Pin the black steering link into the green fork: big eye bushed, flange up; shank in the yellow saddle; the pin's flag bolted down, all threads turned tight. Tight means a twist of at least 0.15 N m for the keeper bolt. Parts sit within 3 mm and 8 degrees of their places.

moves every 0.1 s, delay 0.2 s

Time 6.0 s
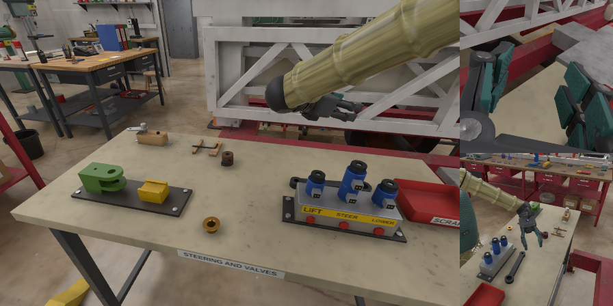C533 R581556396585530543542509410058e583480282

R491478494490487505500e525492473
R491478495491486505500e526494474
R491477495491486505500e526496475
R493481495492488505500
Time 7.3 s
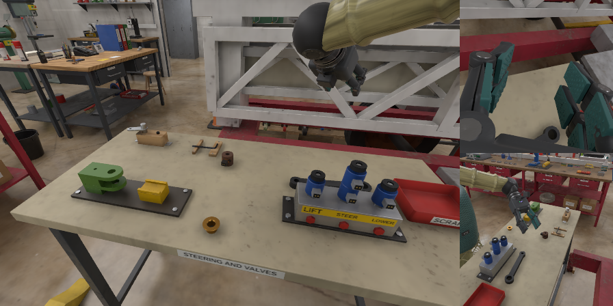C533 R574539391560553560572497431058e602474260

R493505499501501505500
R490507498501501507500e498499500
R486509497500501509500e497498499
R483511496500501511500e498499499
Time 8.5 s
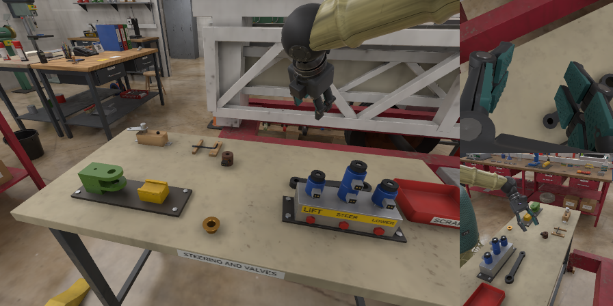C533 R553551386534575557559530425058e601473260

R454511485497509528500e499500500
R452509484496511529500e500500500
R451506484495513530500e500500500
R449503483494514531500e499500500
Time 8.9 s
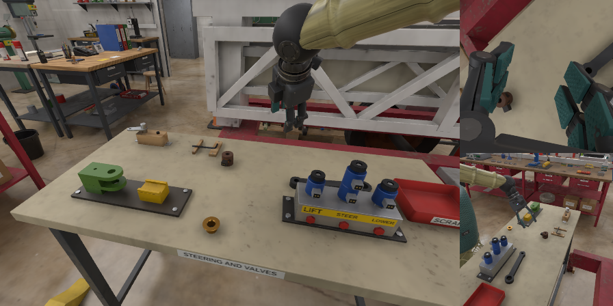C533 R535557380510585552535546418058e600472259

R447499482493515532500e500499500
R447495482492517533500e500500500
R448492483490518533500e500500500
R449488484489519534500e500501500
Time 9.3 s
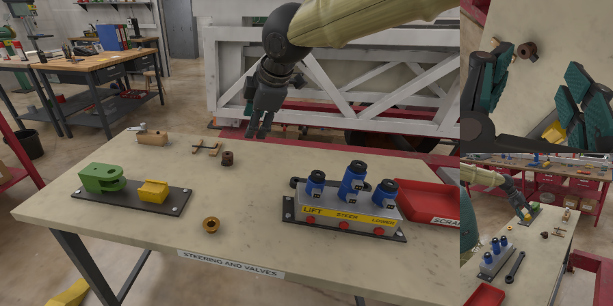C533 R513559373482587546495546411058e598472259

R451484486487521534500
R454481487485522534500e500500500
R457480489484522534500e499499500
R460477491483523534500
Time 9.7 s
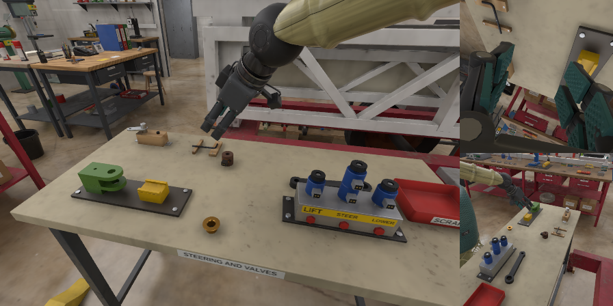C533 R491554366454578542452518414058e596471259

R465476493482524534500
R470476496480524533500
R474477498479524533500
R479478501479525532500
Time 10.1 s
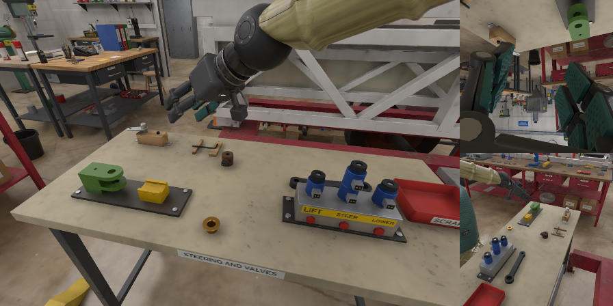C533 R474544362434561544429468438058e595470258

R484480503478525532500
R488482503478525531500
R494486505477525530500
R498489505478525529500e499500500
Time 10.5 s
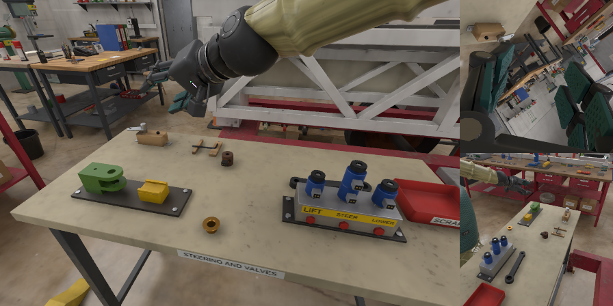C533 R465535362427543553441422482058e593469258

R502493505478525528500e499500501
R506498505478525527500e498500500
R508501504478525526500e497499500
R510505502479525524500e496499500
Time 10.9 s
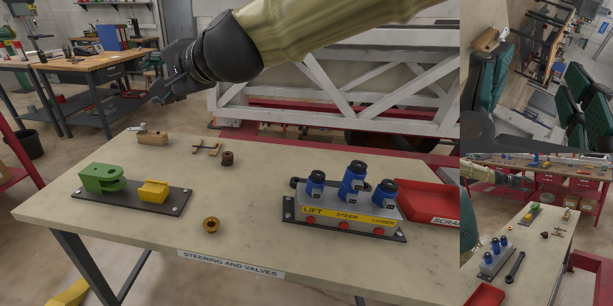C533 R464530364433533567481406529058e592468257

R512508500480525523500e496498499
R513512498481525522500e495498499
R514513497482524520500e495498498
R515515495482524518500e495498498
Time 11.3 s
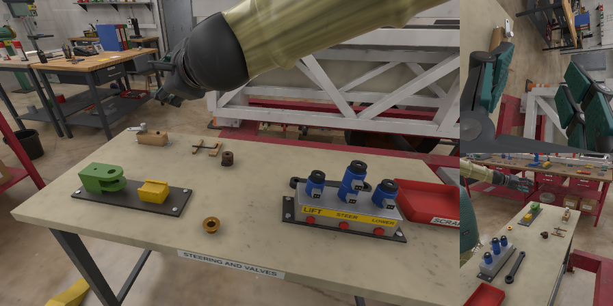C533 R468532365448535578531423555058e591468257

R516517492483524517500e495497498
R516518490484523516500
R515518488486522514500
R514518487487521512500
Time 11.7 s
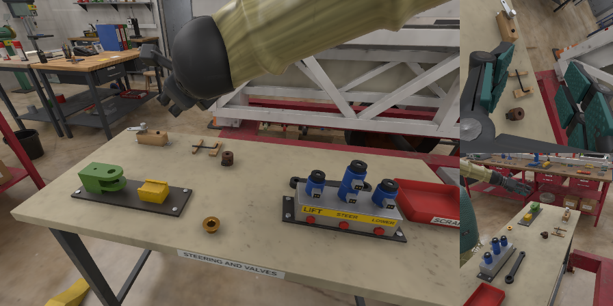C533 R475539363466545583570453554058e589467256

R513517486487520511500
R513517485488519509500e498500500
R513516484489517508500
R511515485491516507500
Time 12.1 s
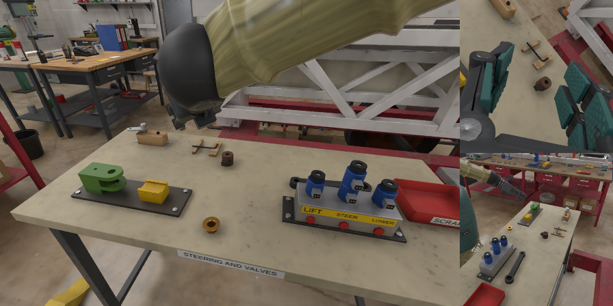C533 R482547357482556581591478535058e587466255

R509512485492515506500
R507511486492513505500e498499501
R507510488493511504500e500500502
R508509489494510503500e499500501
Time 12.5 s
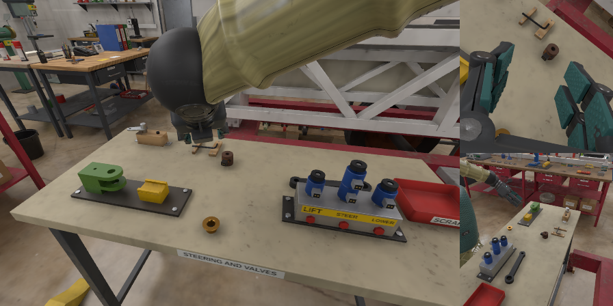C533 R487553350495566575599493514058e586465254

R505507490495509502500e499500500
R503505492496507502500e499500500
R503504495498505501500e499500500
R502502496499502501500e500499500
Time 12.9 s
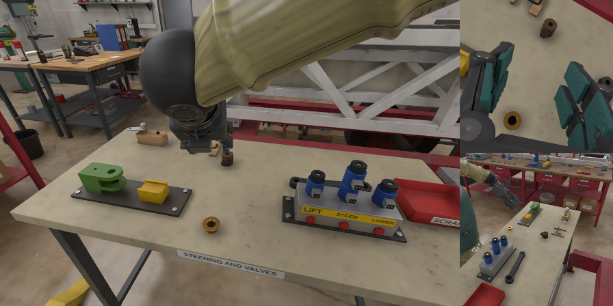C533 R490557345502573569600499499058e586466255

R500501498499501500500e500499500
hold
hold
R500500500
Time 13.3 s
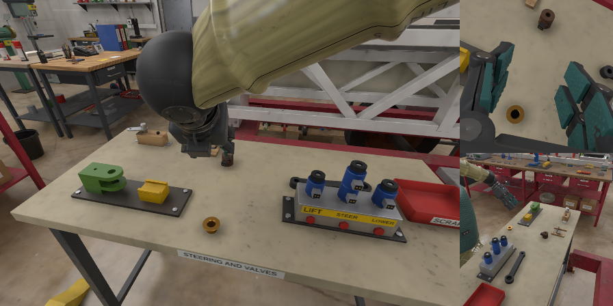C533 R491558344504574567600500494058e586466255

hold
R500506496499500500500
R499515490497500500500
R499525484495500501500
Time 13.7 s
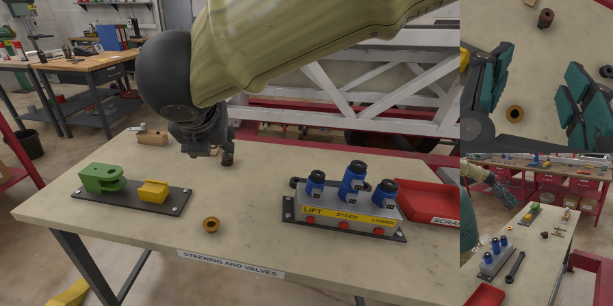C533 R491558344504574567600500494058e586465255

R498533480493500501500
R499539479492500501500
R498540480492500500500
R499541484492500500500
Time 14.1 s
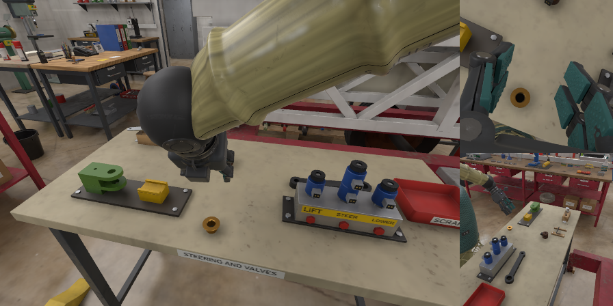C533 R490570336504580560600500494058e585466258

R499543488492500501500
R500537494493500501500
R500526500495500500500
R500514502
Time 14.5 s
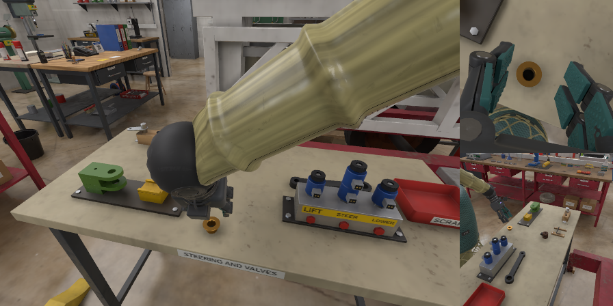C533 R490588330503586551600500494058e582470266

R500505501499500500500
hold
hold
R499501501
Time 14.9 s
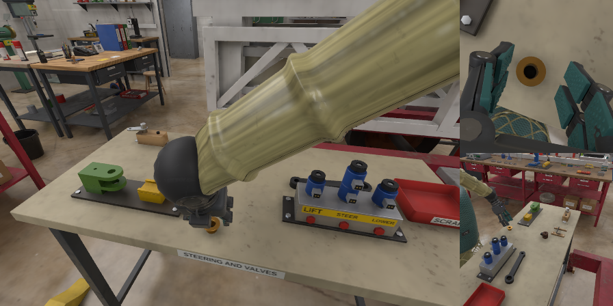C533 R490593331503588548600500494058e581472271

R499506505
R499511509
R499513510
R499514510500499501500
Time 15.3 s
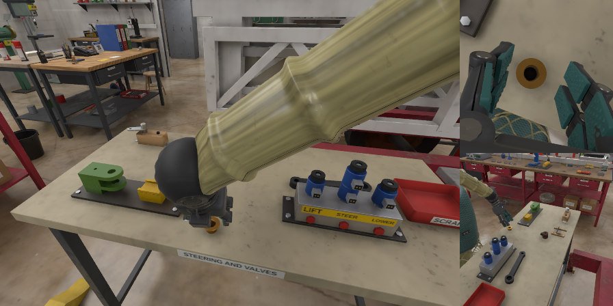C533 R490595332503588548600500494058e580473272

R500513508
R500512507500500500500
hold
R500502501
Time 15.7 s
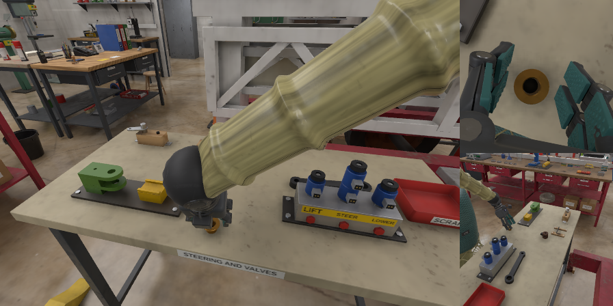C533 R489601336502588548600501494058e578476277

hold
hold
R499500500500500500475
hold
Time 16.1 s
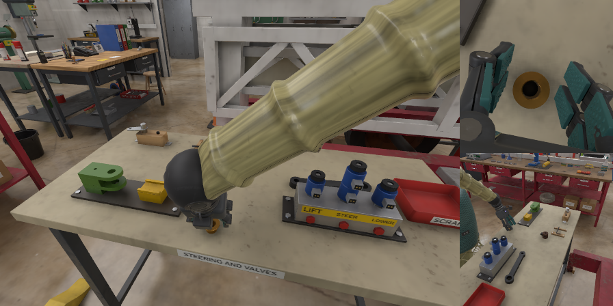C533 R489602336502588548600500494058e577476279

hold
hold
hold
hold
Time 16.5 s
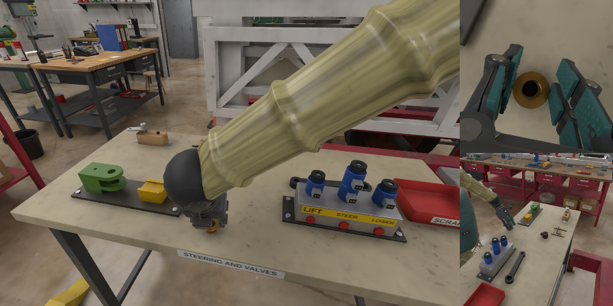C533 R489602336502588548600500494040e577476279

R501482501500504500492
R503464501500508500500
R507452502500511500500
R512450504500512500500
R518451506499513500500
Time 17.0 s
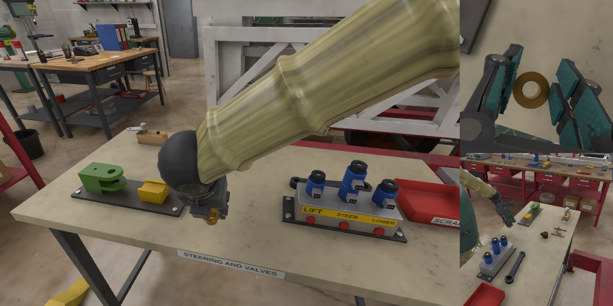C533 R490592337506588548599501486040e579474275

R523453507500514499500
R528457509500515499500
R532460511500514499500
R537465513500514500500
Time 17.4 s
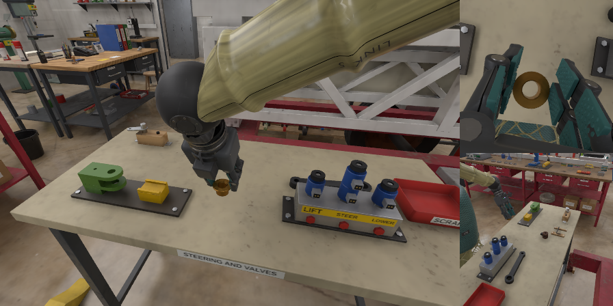C533 R499572339515588545595501467040e586470264

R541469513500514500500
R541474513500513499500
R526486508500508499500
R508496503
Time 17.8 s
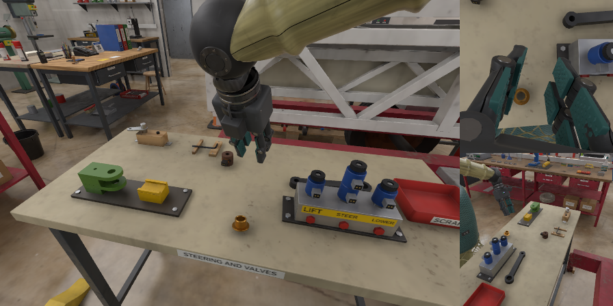C533 R515557345523588541586501449032e593468255

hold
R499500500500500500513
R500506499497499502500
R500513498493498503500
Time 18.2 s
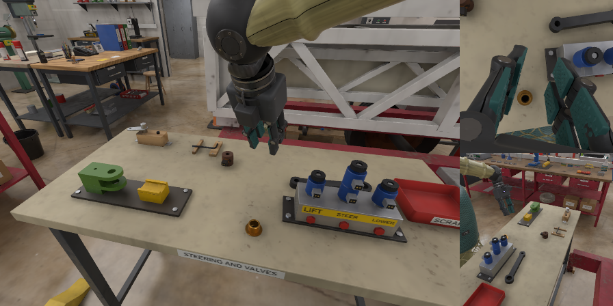C533 R519555346526588540584500445032e596468253

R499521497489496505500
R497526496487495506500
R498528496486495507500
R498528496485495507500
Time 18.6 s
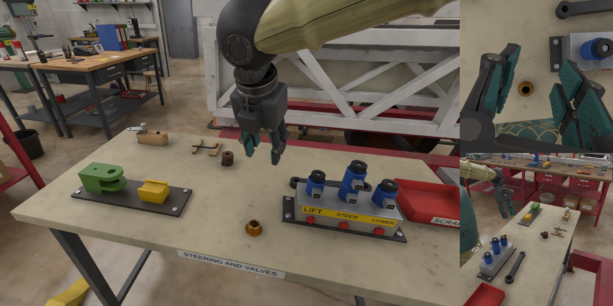C533 R519561345519594530586499449045e600472258

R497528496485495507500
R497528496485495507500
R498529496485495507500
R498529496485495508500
